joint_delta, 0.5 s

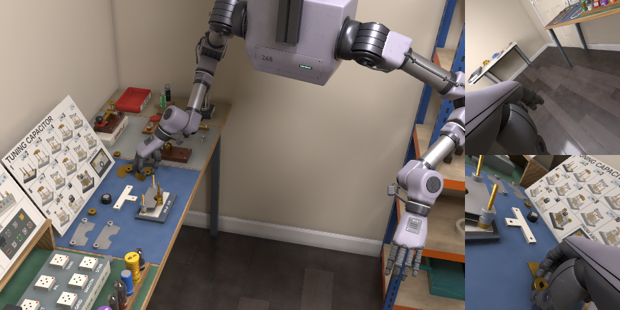R joints -51 28 104 -32 -35 88, 181 -452 16, 3 -3 -100, 78 -62 4, 19, tips 15 30 124, 22 64 125, 5 65 125, -11 40 63, -27 37 57. L joints -46 62 117 12 -31 51, 328 449 126, 0 0 -100, -100 0 0, 96, tips 15 12 123, 26 -105 124, 5 -106 125, -16 -106 122, -40 -102 103. Torso joints 555. Base. Camera 1492 469 1158, -76 -34 -56, -43 90 4

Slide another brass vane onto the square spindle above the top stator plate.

R487513528512481499485t501508498i500496499m500496498r500500496l500500497 L501498501502499497500 B500500500
